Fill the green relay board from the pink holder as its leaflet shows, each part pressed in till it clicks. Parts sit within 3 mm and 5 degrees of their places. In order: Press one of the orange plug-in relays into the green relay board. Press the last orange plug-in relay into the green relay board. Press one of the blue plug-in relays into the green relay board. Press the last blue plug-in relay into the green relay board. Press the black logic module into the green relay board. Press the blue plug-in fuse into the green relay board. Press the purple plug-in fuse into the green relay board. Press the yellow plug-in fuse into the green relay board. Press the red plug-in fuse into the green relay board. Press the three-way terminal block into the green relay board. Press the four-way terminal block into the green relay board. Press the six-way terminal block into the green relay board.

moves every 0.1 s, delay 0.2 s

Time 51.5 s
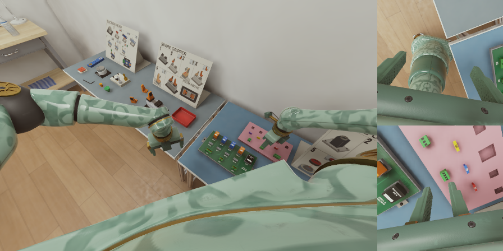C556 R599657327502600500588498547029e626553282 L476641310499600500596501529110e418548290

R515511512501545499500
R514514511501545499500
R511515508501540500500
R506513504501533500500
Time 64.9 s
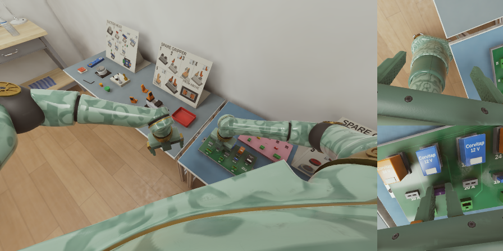C556 R541668327501600502578500438018e599585296 L476641310499600500596501529110e418548290

R500500499
R500499499
hold
hold
R500499499500500501511
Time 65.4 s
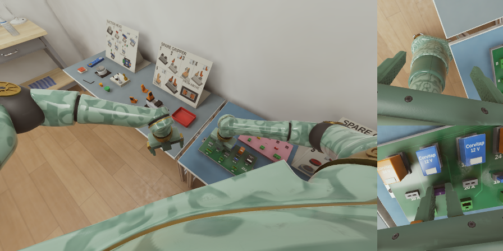C556 R541668327501600501578500438018e599585295 L476641310499600500596501529110e418548290

hold
hold
hold
R500496500
R500490500
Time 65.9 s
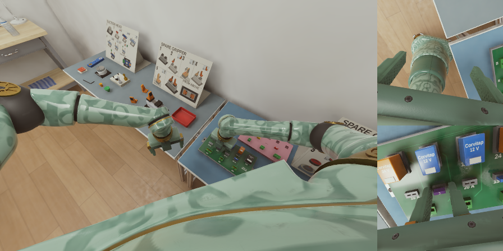C556 R541668327500600501578501438029e599585295 L476641310499600500596501529110e418547290

R504482501
R511474503
R523476506
R538487511
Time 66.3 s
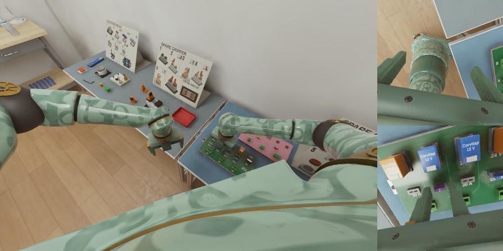C556 R542664327500600502578501438029e601583296 L476641310499600500596501529110e418548290

R548496514499501499500
R552499515
R553501514500501500500
R553501514
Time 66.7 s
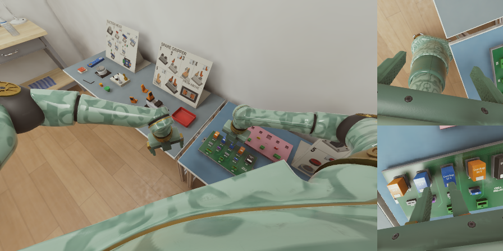C556 R556657331501600501578500437029e611574293 L476641310499600500596501529110e418548290

R552503515500501500500
R552506515
R550510514500501500500
R545515513
